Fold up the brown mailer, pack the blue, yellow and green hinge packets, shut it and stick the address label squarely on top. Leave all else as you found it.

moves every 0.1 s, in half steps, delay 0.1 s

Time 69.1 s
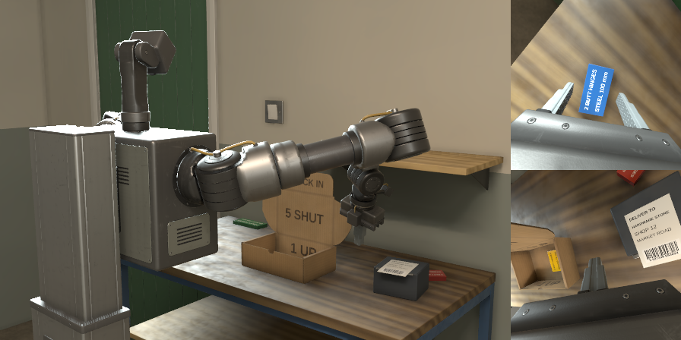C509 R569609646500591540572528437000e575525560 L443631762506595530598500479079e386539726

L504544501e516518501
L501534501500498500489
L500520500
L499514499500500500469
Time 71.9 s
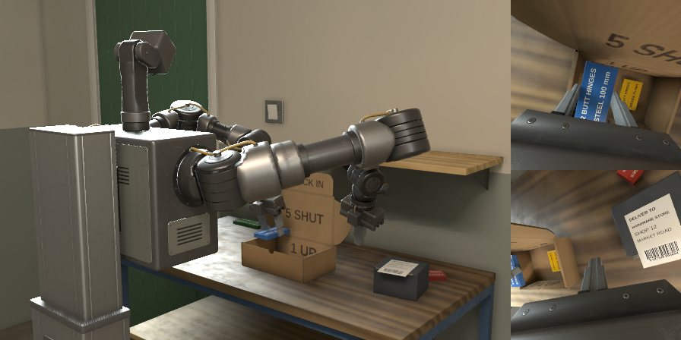C509 R569609646500592540572528437000e575525560 L514617698520595523575500434055e448529702

L514498486
hold
hold
hold
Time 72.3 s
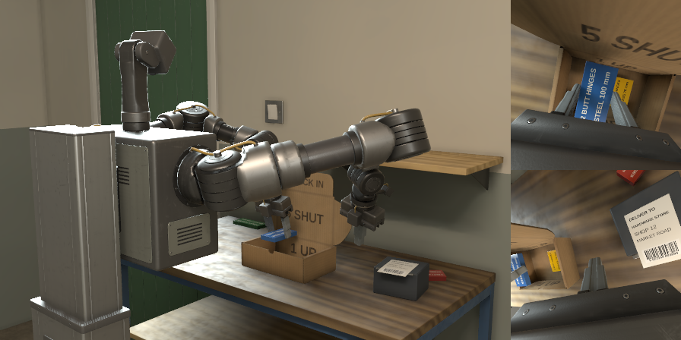C509 R569609647501592540572528437000e575525560 L516617696520595523575500434055e449529700

hold
L500538500
L499576501
L497596500
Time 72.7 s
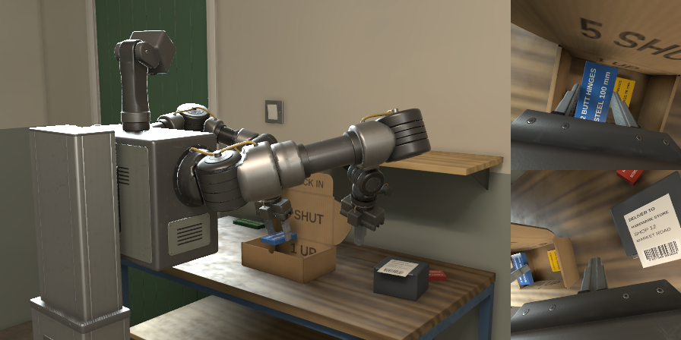C509 R569609646500591540572528437000e575525560 L516625696520595523575500433055e451535700

L499586501
L499562499
L499536499501500499512
L499514499
